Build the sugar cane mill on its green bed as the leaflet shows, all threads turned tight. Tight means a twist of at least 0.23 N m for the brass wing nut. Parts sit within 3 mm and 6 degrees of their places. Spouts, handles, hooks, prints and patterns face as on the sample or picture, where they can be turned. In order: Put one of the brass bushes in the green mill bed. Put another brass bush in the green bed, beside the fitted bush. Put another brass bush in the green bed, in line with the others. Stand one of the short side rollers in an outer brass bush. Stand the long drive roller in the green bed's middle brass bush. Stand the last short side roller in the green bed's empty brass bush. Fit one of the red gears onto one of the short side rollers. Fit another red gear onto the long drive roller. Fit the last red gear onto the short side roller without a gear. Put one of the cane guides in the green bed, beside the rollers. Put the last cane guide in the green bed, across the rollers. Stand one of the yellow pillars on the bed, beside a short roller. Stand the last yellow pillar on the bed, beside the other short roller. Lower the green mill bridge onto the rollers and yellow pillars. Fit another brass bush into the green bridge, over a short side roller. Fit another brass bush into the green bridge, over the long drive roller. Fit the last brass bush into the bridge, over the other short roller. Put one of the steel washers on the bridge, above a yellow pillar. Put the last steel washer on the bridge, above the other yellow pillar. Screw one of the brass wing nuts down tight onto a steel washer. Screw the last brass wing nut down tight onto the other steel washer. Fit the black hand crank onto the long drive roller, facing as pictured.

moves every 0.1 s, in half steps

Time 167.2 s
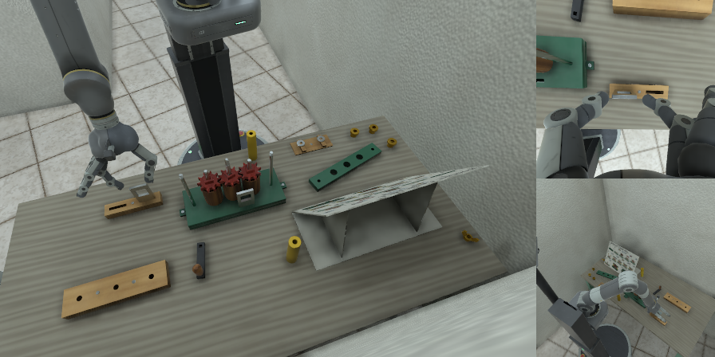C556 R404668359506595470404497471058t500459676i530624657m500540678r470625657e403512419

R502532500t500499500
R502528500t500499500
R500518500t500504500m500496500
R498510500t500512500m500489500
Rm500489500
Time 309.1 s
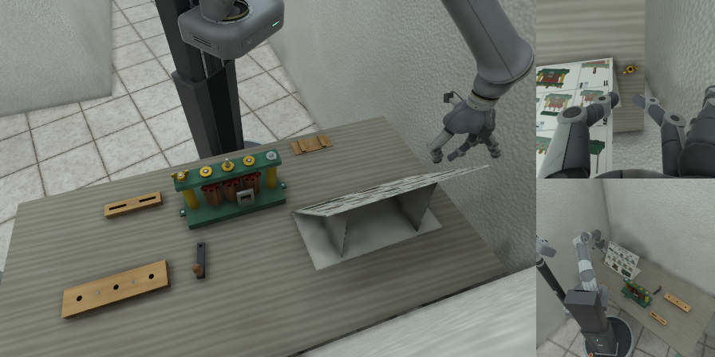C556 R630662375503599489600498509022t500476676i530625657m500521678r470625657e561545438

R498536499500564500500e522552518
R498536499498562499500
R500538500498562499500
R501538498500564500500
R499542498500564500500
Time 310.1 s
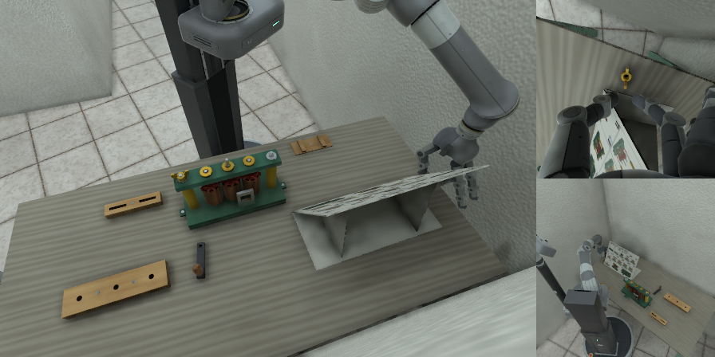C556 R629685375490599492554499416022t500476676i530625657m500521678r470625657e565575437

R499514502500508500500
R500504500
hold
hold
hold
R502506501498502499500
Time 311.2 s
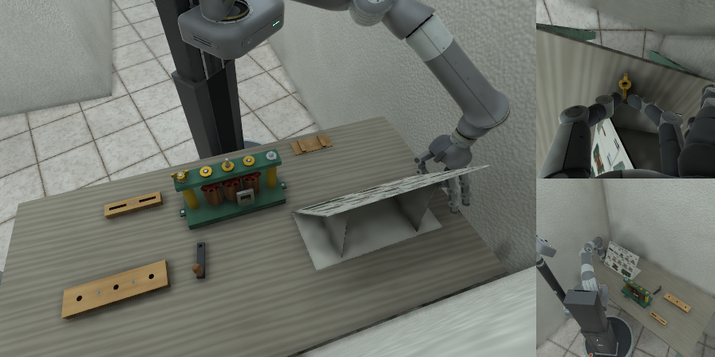C556 R630692374491599492551498414007t500482674i530622659m500513675r470621660e564583434

R500512500t500499502i500503498m500503503r500503497
Rt500501502m500501503r500503498
Rt500501502m500501503
Rt500504501i500501499m500497501
Rt500505500m500495500
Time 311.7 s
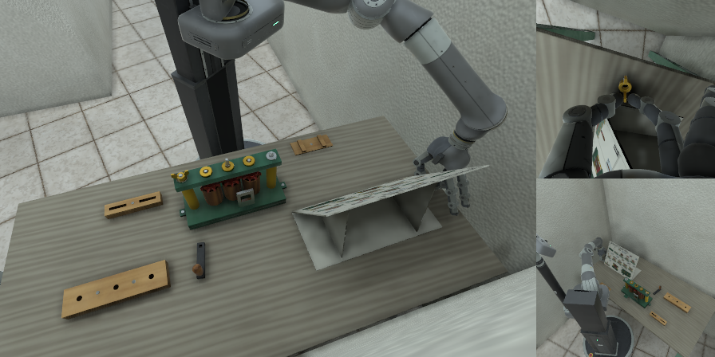C556 R630694375491599492551498414006t500484676i530625657m500513678r470625656e564584434

R500500500t500505500m500495500
Rt500502499m500497499
Rt500509496i500496503m500486493r500496504
R500498500t500516492i500493506m500475486r500493506
R500486500t500520490i500493506m500470483r500493506
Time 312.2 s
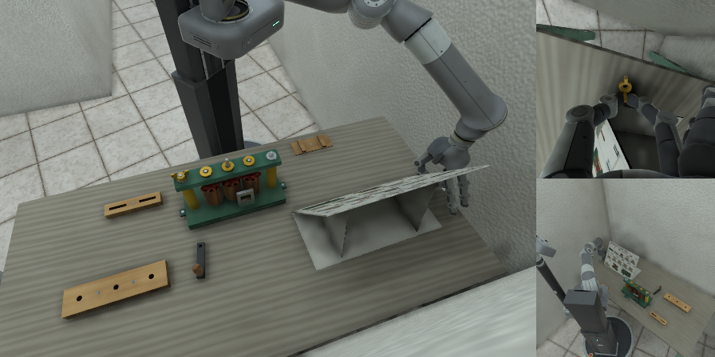C556 R630694375491599492551498414000t500487676i530622659m500510678r470623658e564584434

R499472502500498500500i500492506r500492506
R500462515500486500500i500492506r500492506
R498456531500472500500i500492506r500492506
R484452537499464502500i500492505r500492505e511422559
R465452536499460502500i500492505r500492505e506412562
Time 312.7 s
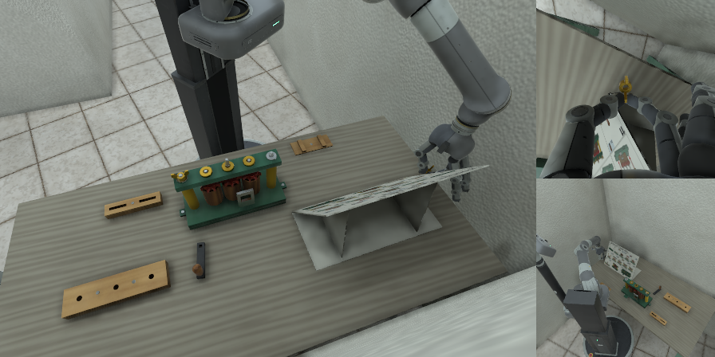C556 R629684380493599490566498425000t500488675i530610669m500510677r470610668e567569443

R451450534500458500500i500492505r500492505
R437446532500456500500i500492505r500492505
R424444529499456502500
R413446522501460504500
R403450513501466504500
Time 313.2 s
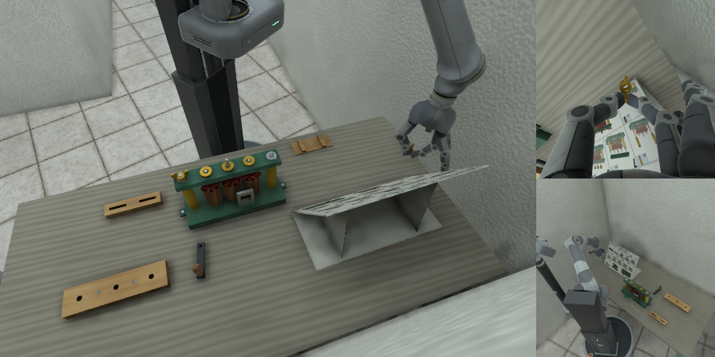C556 R611669388498599488591497458000t500488675i530599675m500509677r470600675e561538454

R397456499501474502500
R395462488501482502500
R396466480501488502500e455436481
R397470476499490502500
R395470473499492502500
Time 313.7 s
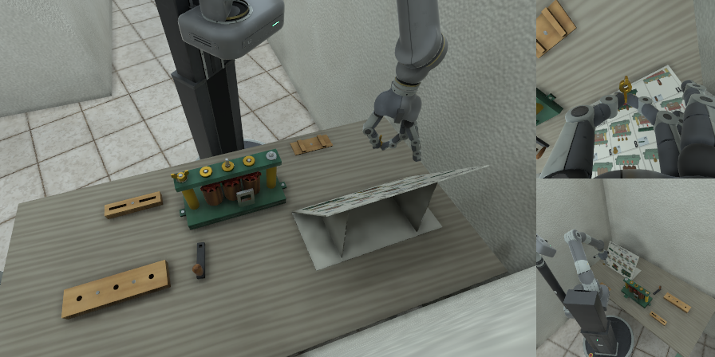C556 R585660386500599488597497475000t500488675i530599675m500509677r470599675e547516449

R395470473501492502500
R395472475501492502500
R397472476499492502500
R397472476499492502500
R397472474501492502500
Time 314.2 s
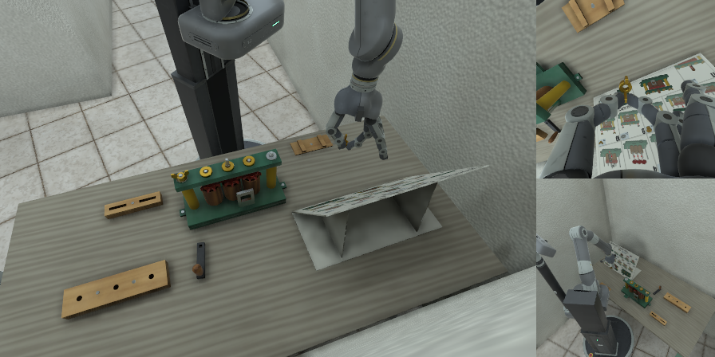C556 R556651379500599487599497483000t500488675i530599675m500509677r470599675e531502440

R397472474501492502500
R397472476500492500500e440466477
R395474475500492500500e439468479
R395474475499492502500
R397474474499492502500
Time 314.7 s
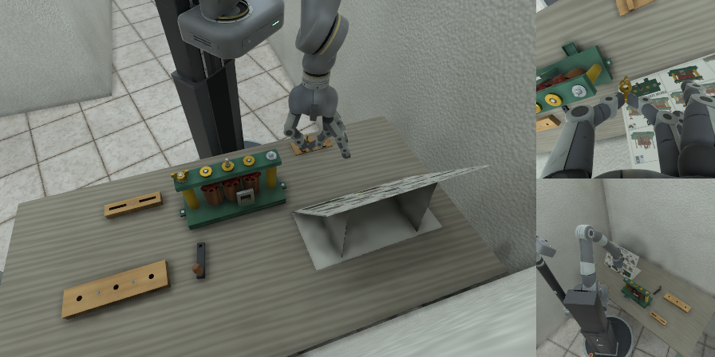C556 R525643371502599487600497492000t500488675i530599675m500509677r470599675e512492433

R401476475501492502500
R415482479501494502500
R432490483499496502500
R459502491
R483510495500498500500
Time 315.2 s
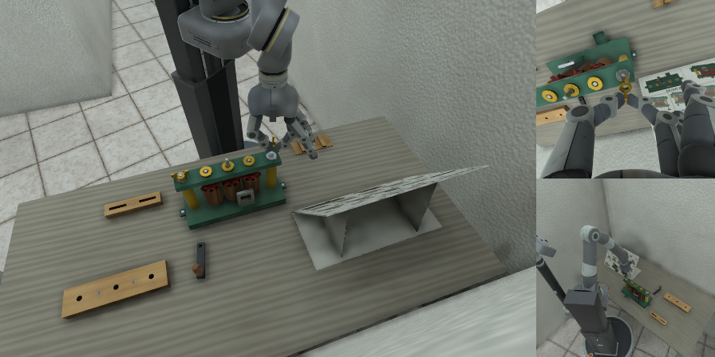C556 R504639366502599488600498498000t500488675i530599675m500509677r470599675e500488429

R496510499
hold
hold
hold
hold
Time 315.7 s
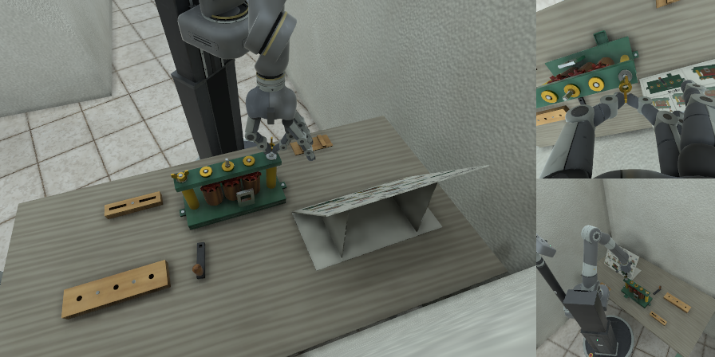C556 R503641366502599488600498498000t500488675i530599675m500509677r470599675e499489428

R499506502
R499514504501498498500
R499518504
R498518501
R499514502500498500500
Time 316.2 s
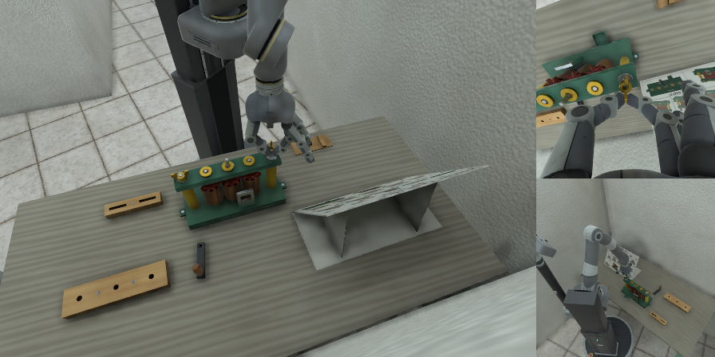C556 R503644367503599488600497499000t500488675i530599675m500509677r470599675e499490424

R502512501
R500512500
R500512500
hold
hold
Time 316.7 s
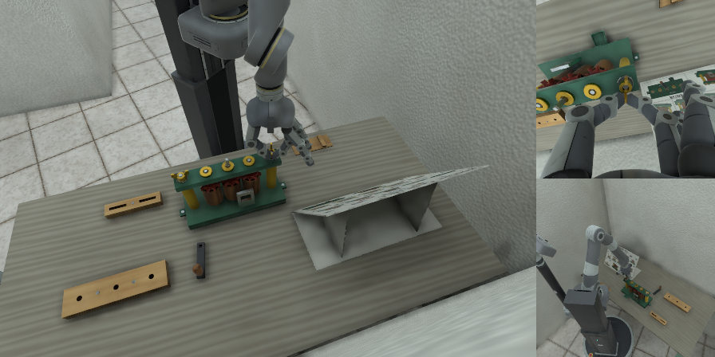C556 R503647367503599488600497500000t500488675i530599675m500509677r470599675e500491422

R499500502
hold
hold
R493500502500542500500
R488500505500586500500
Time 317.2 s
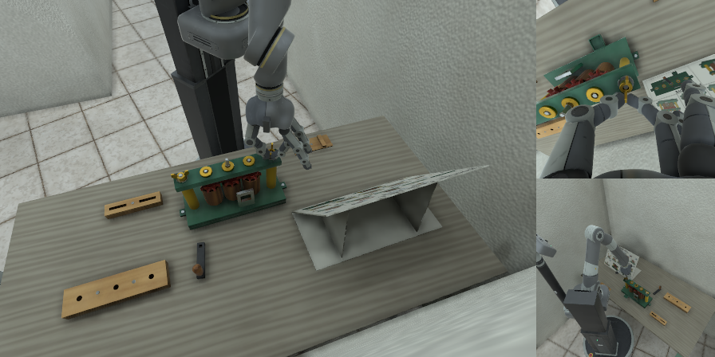C556 R502647367502599488599497487000t500488675i530599675m500510677r470599675e501492422

R488500507500600500500e574518531
R487500509500594500500t500514494m500477489
R492500508500560500500t500505498m500492497
R493498509502522499500t500499500m500501500
R491498510505504495500t500498500m500502500
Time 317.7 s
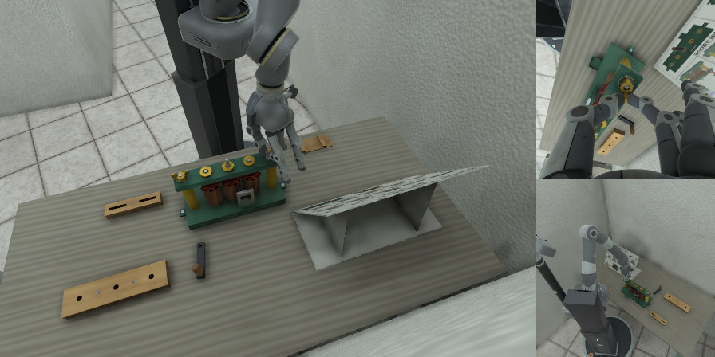C556 R499647369496599490572496430002t500487675i530599675m500512678r470599675e514495427

R490498512508500494500t500496500m500502500
R490496514508498492500t500495500m500502499
R491496512508498492500t500488500i500512492m500510499r500512492
R491496510508500494500t500480500i500519488m500520498r500518488
R492496508505500495500t500479500i500519487m500524497r500519487
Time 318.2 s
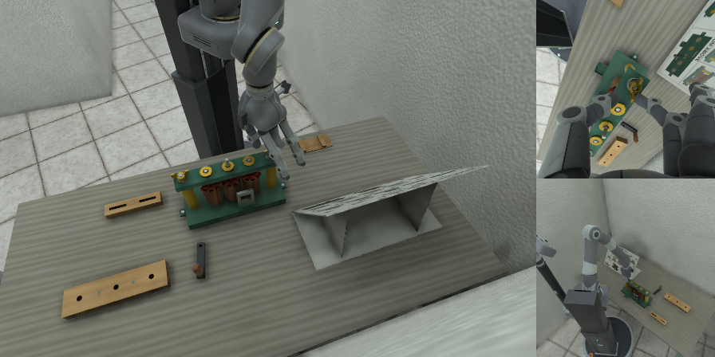C556 R497646372502600497572497430034t500472676i530613667m500529678r470612667e507493424

R482498512i500514490m500518498r500514489
R470500519500502500500m500506500r500509493
R472500527t500496500m500498501
R480500534500502500500i500505496r500503498
R496502538i500505496m500493501
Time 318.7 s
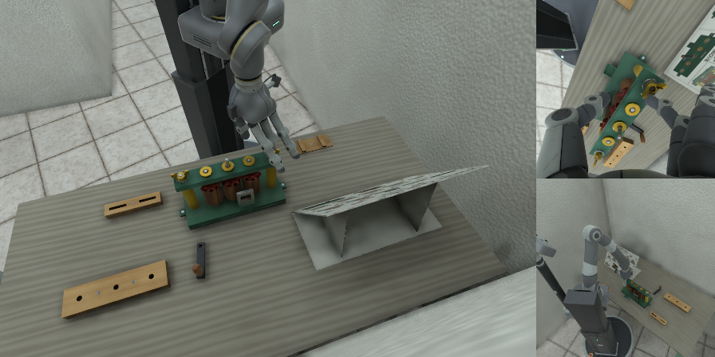C556 R491646378503600497571496429061t500461676i530622659m500545678r470624658e502490426

R512502539m500491500
R526502532502502501500m500489500r500501499
R537502523m500488499r500502498
R541502501i500502498m500493499
R538502481500500500500m500499500
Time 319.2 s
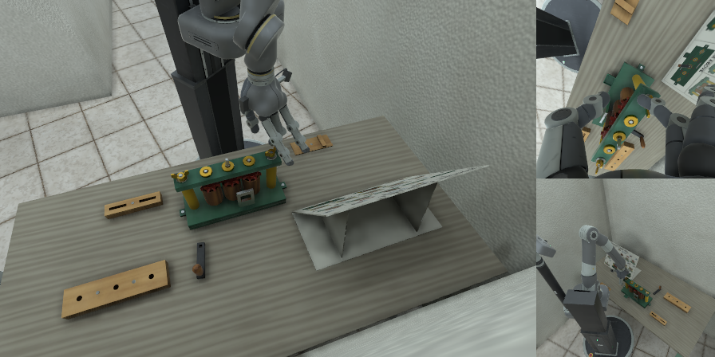C556 R499646382503600497570496428045t500461676i530623659m500529677r470623659e504490430

R527502470m500503501
R513502462500502500500m500506502
R494502463i500503497m500508502r500503497e516514480
R479500465m500510502
R467500476500502500500m500510501
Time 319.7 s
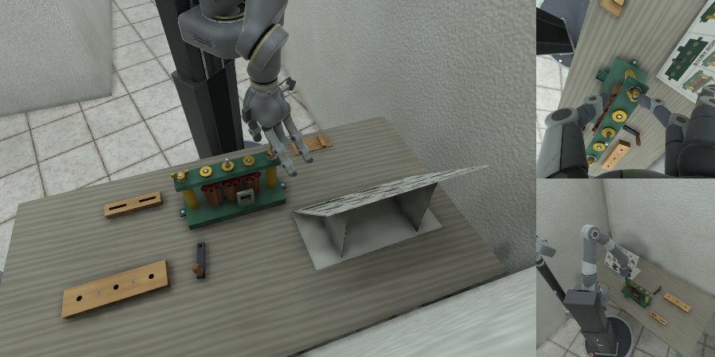C556 R499646374503600497569496428049t500461676i530623659m500533678r470623659e508492426

R460500489m500511501
R460502510m500505500
R468500526500502500500
R484500537m500497500
R499502541499504502500m500494499
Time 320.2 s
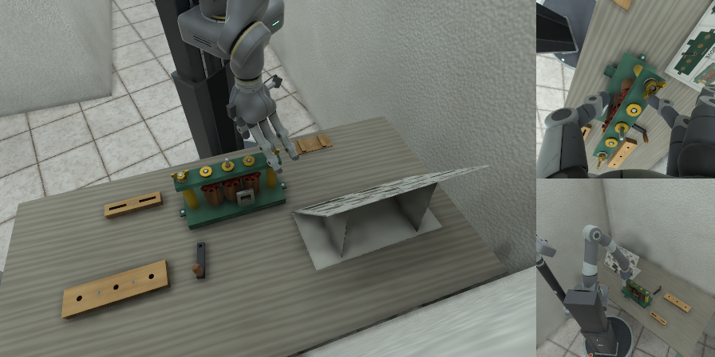C556 R491646378503600497567496426063t500461676i530622659m500547679r470622659e503491425

R518502538m500491499
R536500535m500490499
R541500517m500491499
R540502498502500499500m500494499
R535502479m500499500
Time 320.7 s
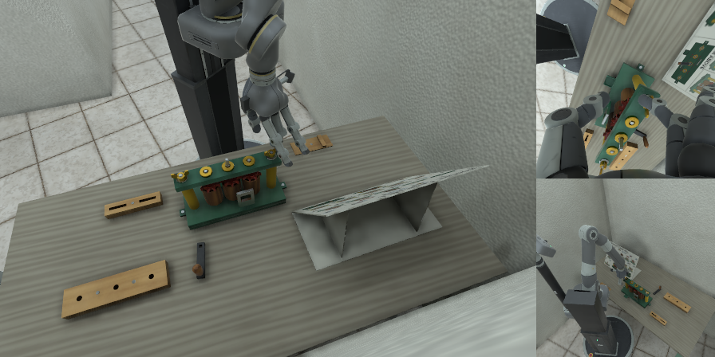C556 R500647383503600497566496425048t500461676i530622659m500531677r470622659e506490430

R526502468m500503501
R506502462500500500500m500506502
R490502462500502500500m500507502
R475500470m500508501
R464500480500502500500m500508501
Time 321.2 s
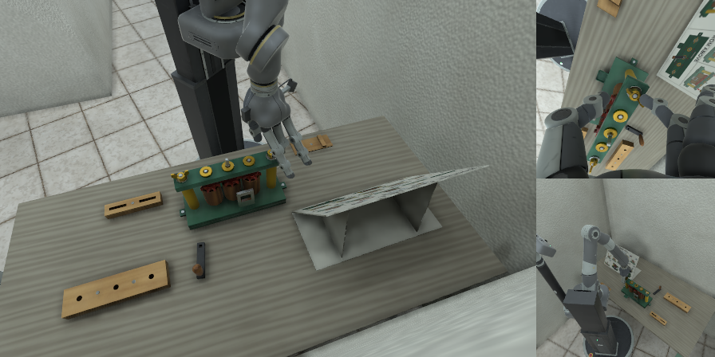C556 R499647374502600498566497425053t500461676i530622659m500537678r470622659e508493426

R459500497m500506501
R461500514500502500500
R474500528e487492509
R487500538499504502500m500496499
R503502540m500493499
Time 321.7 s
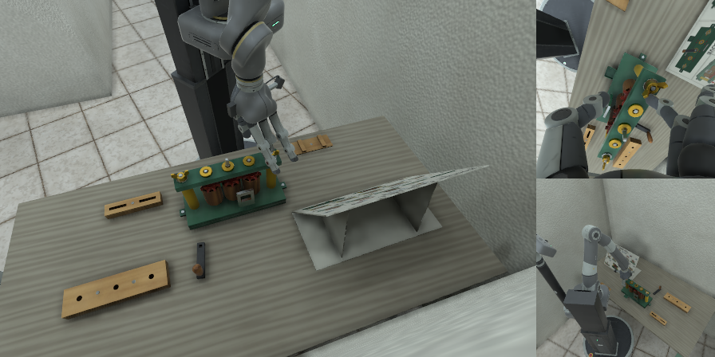C556 R492647379502600497563496423061t500461676i530622659m500545679r470622659e504491426

R520502539m500491499
R534500526500500500500m500492499
R540500513m500492499
R541502495
R535502477501500498500
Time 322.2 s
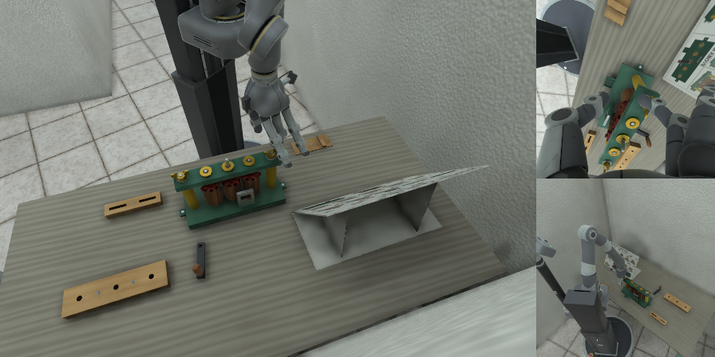C556 R501647383502600497563496422048t500461676i530622659m500531677r470622659e507490431

R520502466m500504501
R503502459502502501500m500506501
R487502463m500507501
R473500470500502500500m500508501
R463500484498502499500m500508501
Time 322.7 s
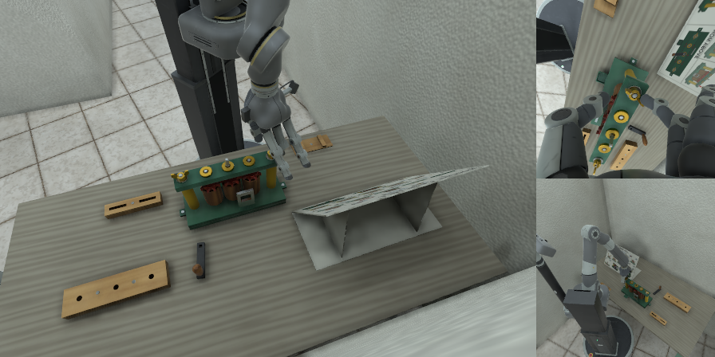C556 R499647374502600498562497421054t500461676i530622659m500538678r470622659e509493426

R458500501
R464500519500502500500
R475500530
R490500537500502500500m500496500
R505500541m500493499
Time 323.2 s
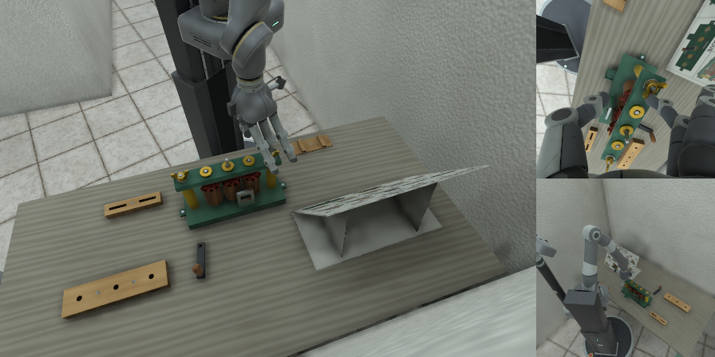C556 R492647380503600497560496420061t500461676i530622659m500545679r470622659e503491426

R525502538500502500500m500491499e514494525
R536502527m500490499e525500521
R541502509502500501500m500489499e525504515
R540502490502500501500m500495500
R532502474
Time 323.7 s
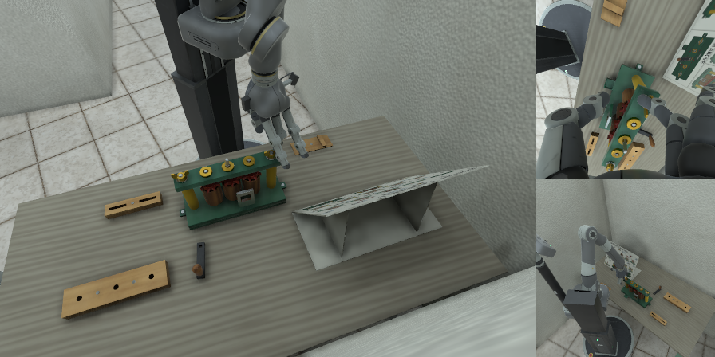C556 R501647382502600497559496419046t500461676i530622659m500530677r470622659e508491431

R520502464500500500500m500503501
R502502461500502500500m500506501
R487502463500496500500m500508501
R485500473500466500500m500510502
R488500482500440500500m500511502
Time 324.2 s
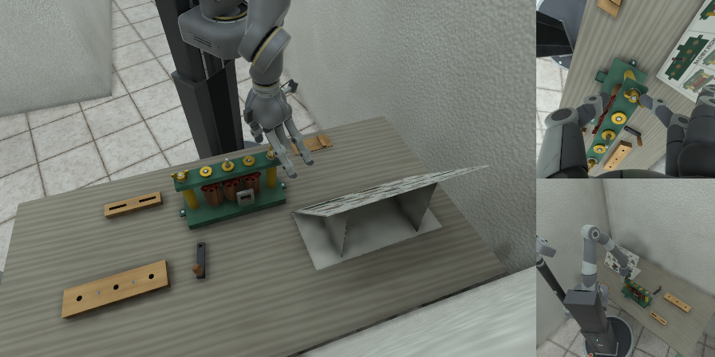C556 R500648374502600497572496430052t500461676i530622659m500536678r470622659e509493426

R494500492500456500500
R498498499500484500500m500501500
R502498501m500498499
hold
hold
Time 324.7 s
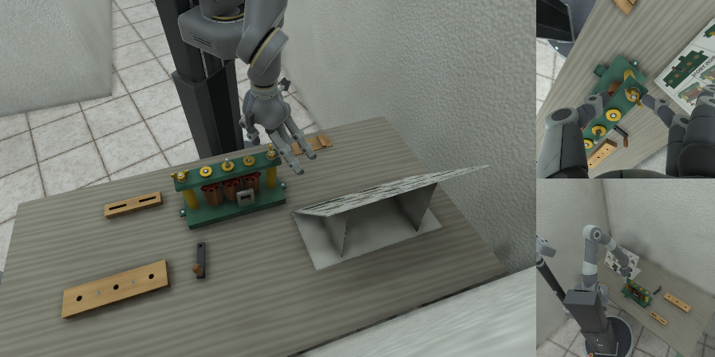C556 R500648374503600498581497441054t500461676i530622659m500538678r470622659e506493424

Rm500499500
Rt500504500i500502498m500496500r500502498
R502500501t500511500m500489500
R505500497t500511500m500488500
R507500496t500511500m500489500
R508500494t500505499i500502498m500493498r500502498
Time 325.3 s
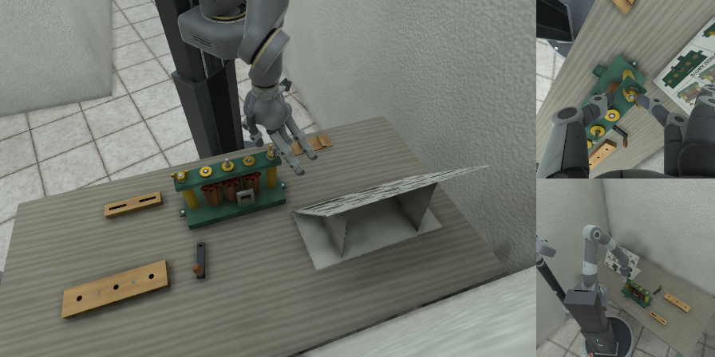C556 R501648373503600498580497441035t500470676i530621660m500528678r470621660e507493424

R508500494t500512497i500499501m500482494r500499501
R508500494t500519494i500496504m500472489r500496504
R505500495t500518494i500493506m500474490r500493506
R503500497t500494502i500505495m500512505r500505495
Rt500490504i500508493m500520508r500508493
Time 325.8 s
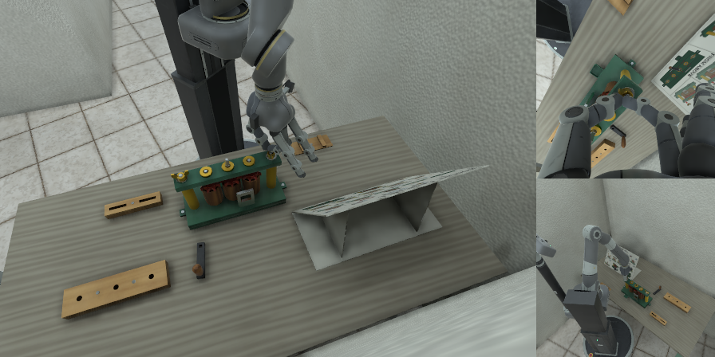C556 R503648372503600498580497441000t500483673i530617664m500505671r470617664e508494424

R503500497m500518507
Rm500511503
R500500500m500503501
R500498500500504500500
R500498500500522500500
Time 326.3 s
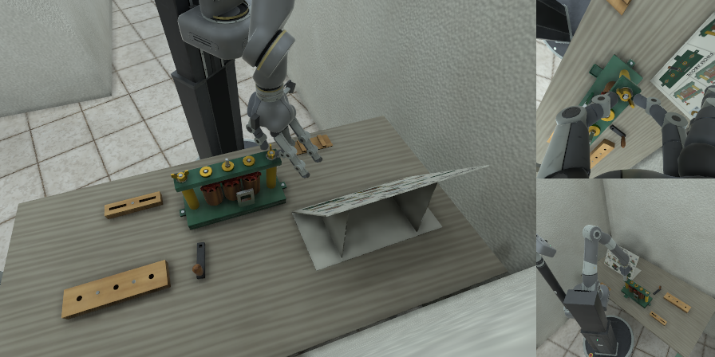C556 R503647372503600498580497440026t500475676i530625657m500524678r470625657e508494424

R500500500500542500500
R499502502500550500500
R500500500500550500500e528508512
R502500501500550500500
R502500501500550500500m500499500
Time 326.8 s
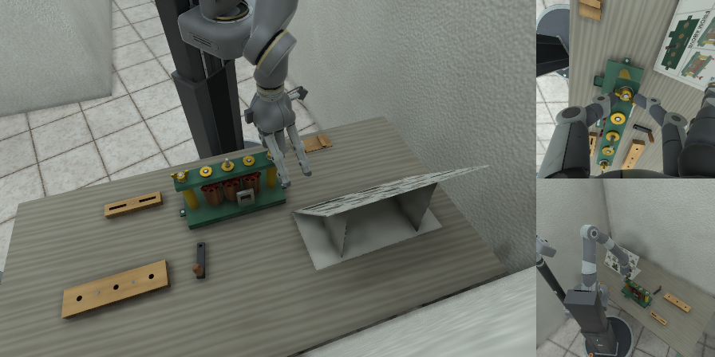C556 R503647372501600497546497411026t500474676i530625657m500524678r470625657e515496426

R500500500500550500500t500501500
R500500500500550500500t500501499
R502500501500550500500
R500500500500550500500e534514513
R500500500500550500500
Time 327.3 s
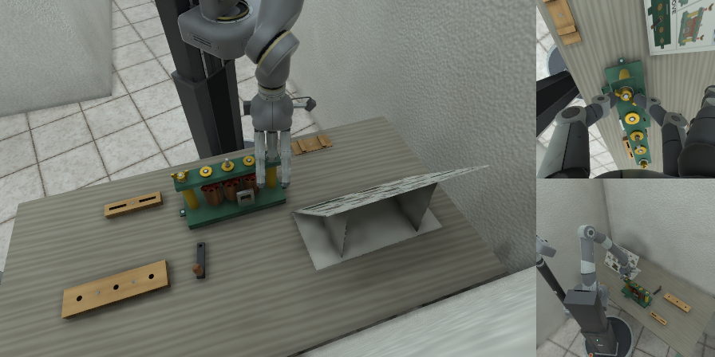C556 R503647372500600497503497400026t500474676i530625657m500524678r470625657e522499429

R500500500500550500500m500498499
R500500500500550500500
R500500500500550500500t500502500
R500500500500552500500
R500500500500552500500
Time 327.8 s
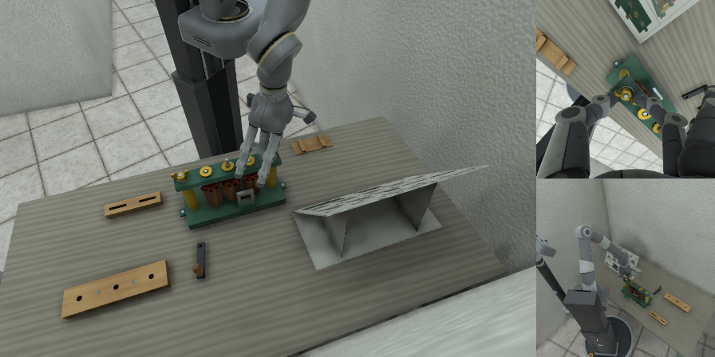C556 R503648372499600497452497412027t500474676i530625657m500524678r470625657e530503433

R500500500500552500500m500497499e536526514
R500500500500548500500t500503499
R500500500499530502500
Rm500496499
Rm500495499
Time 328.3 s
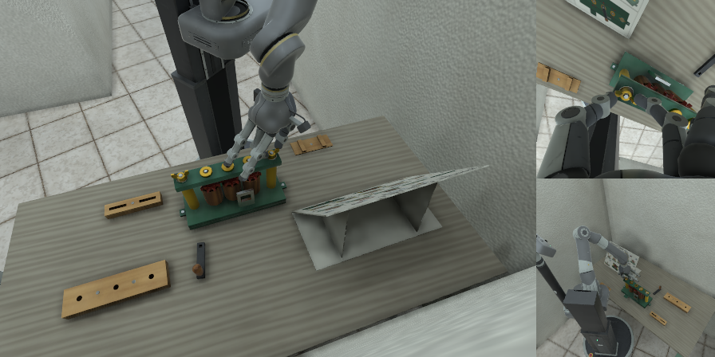C556 R503647372497600498427496432028t500474676i530625657m500525678r470625657e536508435

Rt500504499
R498500501500498500500t500501499m500498499
R498498501500476500500t500500499
R498498501500458500500
R498498499500468500500m500499498
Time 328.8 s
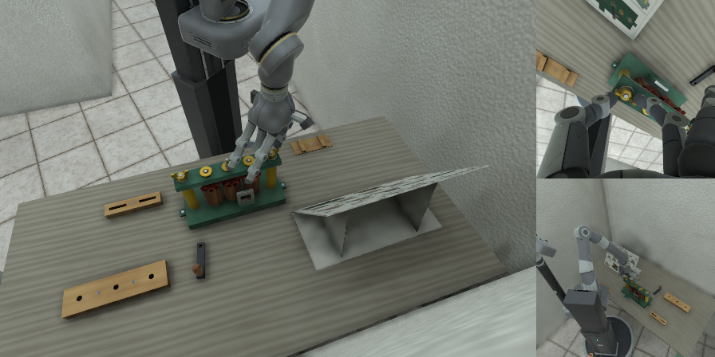C556 R503647372498600497441496420027t500474675i530625657m500524678r470625657e533505434

Rt500499500m500500499
Rt500498500m500502500
Rm500503501
R500496500
R500484500
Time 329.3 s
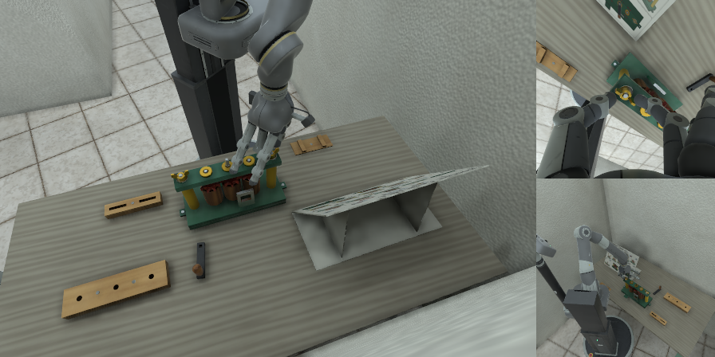C556 R503647372498600497445496417030t500472675i530625657m500525677r470625657e532504434

R500472500
R494466492500496500500
R485468479500490500500t500497501m500503501
R470478457500480500500
R454490435500470500500m500502500
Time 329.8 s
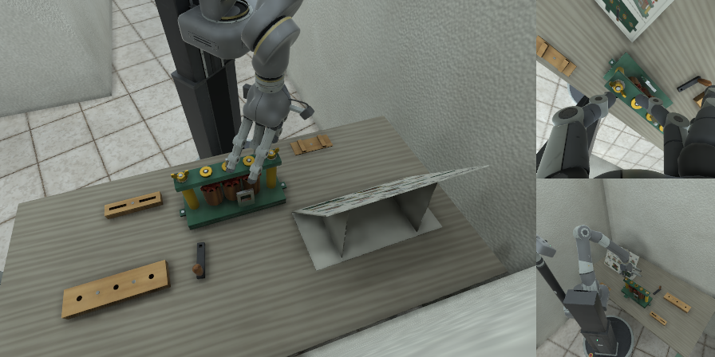C556 R500639367498600496452496413034t500470676i530625657m500528678r470625657e527501434

R442496418500458500500t500499500e467510423
R438498410500450500500
R439500413500442500500
R439502413498438499500
R438504415498438499500
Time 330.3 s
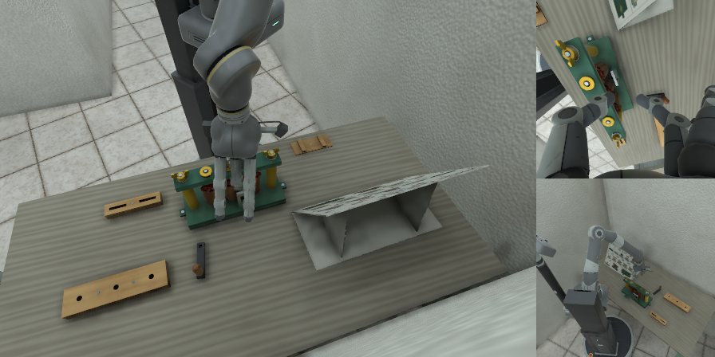C556 R483639343500600497500497400036t500469676i530625657m500528678r470625657e514504412

R442504418498436501500
R444508418498436499500
R445512421498436499500e443532437
R443520420496436499500e443538437
R445530421496436499500
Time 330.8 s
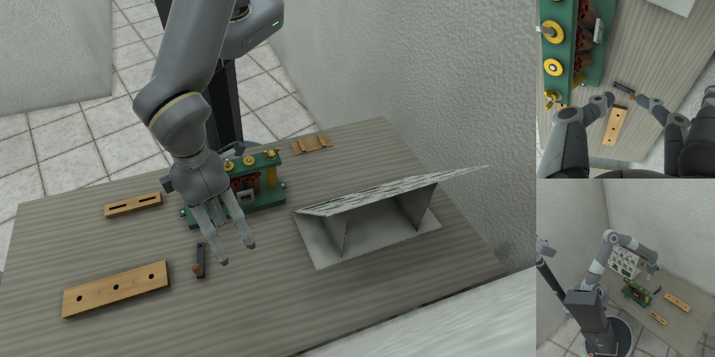C556 R467642320503600497558496419036t500469676i530625657m500528678r470625657e498512393

R447544423498436499500
R449558428498438499500
R459574439498442499500
R468586452498446499500
R478590467496456499500
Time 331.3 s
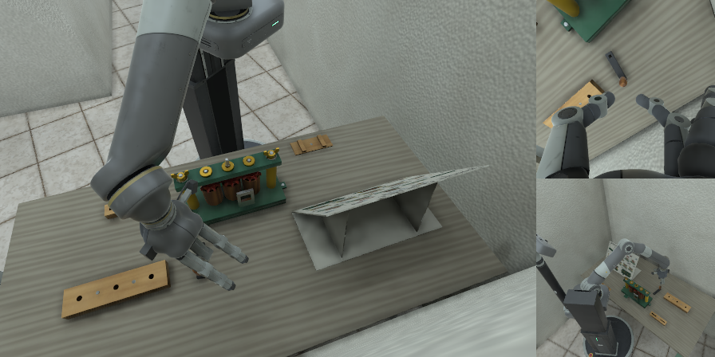C556 R455660302505600500593496464036t500469676i530625657m500528678r470625657e481531376

R489584480496466499500
R496564493498478499500
R501542498498490499500e499530489
R502520501498496501500e505512495
Re502500501
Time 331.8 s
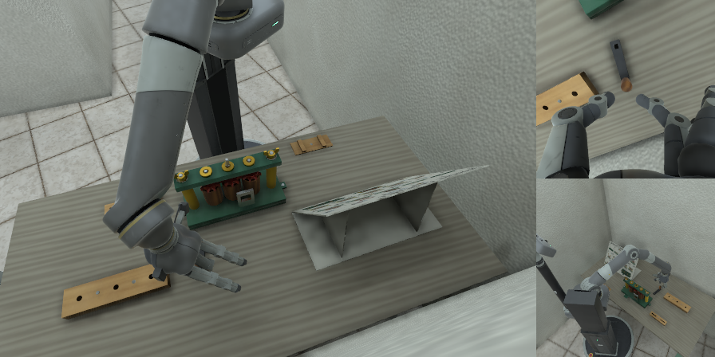C556 R453675299505600500598495482036t500469676i530625657m500528678r470625657e476542370

hold
hold
hold
hold
R502506507501504498500
